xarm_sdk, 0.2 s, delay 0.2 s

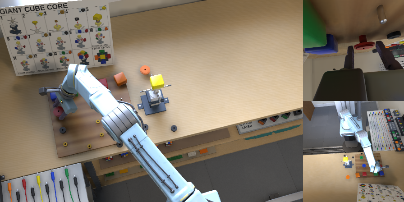R 675 379 39, -15 59 -79, -97 -24 0, 49. Base. Camera 82 234 1336, 36 -16 -92, -28 -96 6
arm.set_servo_cartesian([675.3, 378.9, 38.6, -179.8, 37.4, -75.8])
arm.set_gripper_position(580)
base.move(0.0, 0.0, 0.0)

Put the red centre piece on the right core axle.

arm.set_servo_cartesian([673.7, 377.9, 34.8, -179.7, 37.4, -75.7])
arm.set_gripper_position(344)
base.move(0.0, 0.1, 0.0)
